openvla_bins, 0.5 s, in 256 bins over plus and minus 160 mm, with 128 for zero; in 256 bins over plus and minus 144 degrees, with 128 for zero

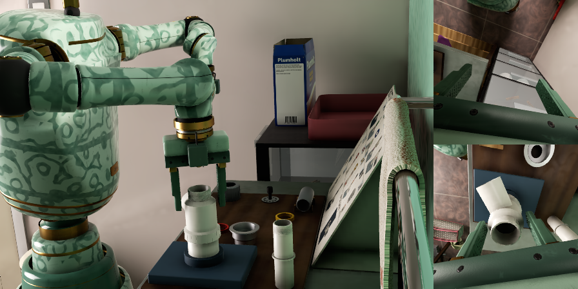R -30 100 1051, 6 96 26, 99 -9 10, 67. L -31 -64 1628, 6 96 26, 14 -27 95, 110. Base. Camera 514, -6 -96 -26

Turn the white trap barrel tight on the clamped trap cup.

127 118 125 130 169 139 154 128 128 128 128 128 128 255 128 128 128
